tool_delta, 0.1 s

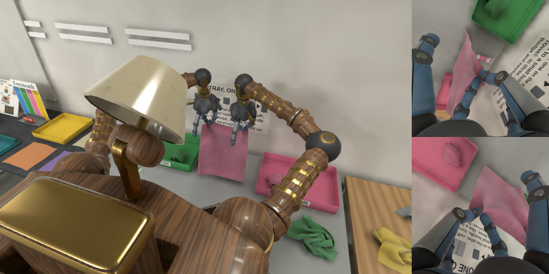R 186 703 1028, 9 97 23, -86 -4 50, 1, tips 0 -10 180, 115 0 177, 1 10 180, -115 0 177. L 7 702 1093, 9 97 23, -80 -7 60, 2, tips 0 10 180, 116 0 177, -1 -11 180, -116 0 177. Base. Camera 1908, 0 60 80, 100 1 0

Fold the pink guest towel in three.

R519497507500501500499t500518489i500500500m499475484r500500500 L518495507500501501498t500481489i500500500m501524484r500500500 B500500500
